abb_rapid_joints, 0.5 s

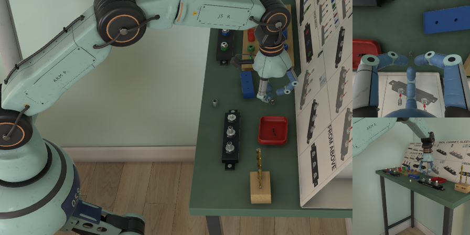R joints -18 43 60 -4 67 -39, 589 189 32, 0 0 -100, 53 85 0, 15, tips 0 -16 133, 14 8 132, -14 8 132. Torso joints 191. Camera 552 -797 958, -16 70 -70, 99 8 -15
MoveAbsJ [-17.6,42.6,60.1,-3.6,67.0,-39.1], vmax, fine, tool0;
g_MoveTo 15.5;
Set_thumb [0.0,-15.6,132.6];
Set_index [13.9,7.6,132.4];
Set_middle [-13.6,7.9,132.3];
Set_torso [191.2];

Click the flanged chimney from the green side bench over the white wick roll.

MoveAbsJ [-17.5,43.1,61.5,-3.7,64.8,-39.1], vmax, fine, tool0;
g_MoveTo 15.9;
Set_index [14.0,7.7,132.4];
Set_middle [-13.7,8.0,132.2];
